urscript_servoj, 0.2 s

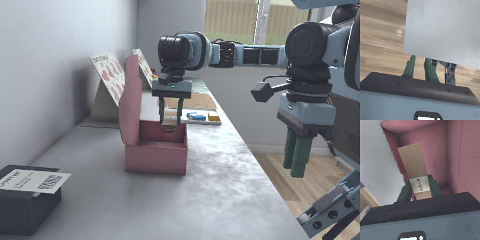R joints 117 9 -84 71 86 -94 -28, 578 -23 114, 0 0 -100, 100 -2 0, 39. L joints 149 78 -114 137 -83 89 -123, 351 330 142, 0 0 -100, 0 -100 0, 24. Torso joints 365. Base. Camera 573 792 343, -3 -96 -27, -100 1 6
servoj([2.0464, 0.1613, -1.4704, 1.2341, 1.4944, -1.6467, -0.4822]) # right
rq_move(165) # right
servoj([2.6086, 1.3640, -1.9943, 2.3836, -1.4402, 1.5557, -2.1438]) # left
rq_move(198) # left
set_torso([0.365])
set_base([0.000, 0.000, 0.0000])

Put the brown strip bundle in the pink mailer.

servoj([2.0464, 0.1632, -1.4697, 1.2353, 1.4947, -1.6471, -0.4806]) # right
rq_move(185) # right
set_base([0.000, 0.000, -0.0001])
